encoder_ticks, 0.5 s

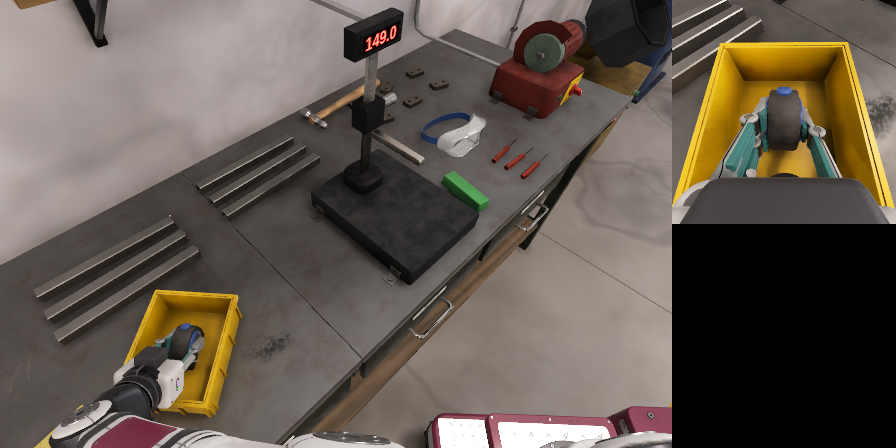R joints -8 56 -19 74 141 -57 -67, 958 -211 -8, -1 -74 -67, -100 3 -2, 31. Torso joints 313. Camera 669 48 662, 3 -63 -77, -100 -4 -1
1955,2680,1828,2886,3653,1395,1280,31,313

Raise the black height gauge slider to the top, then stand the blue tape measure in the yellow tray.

1957,2683,1830,2888,3655,1399,1281,56,313
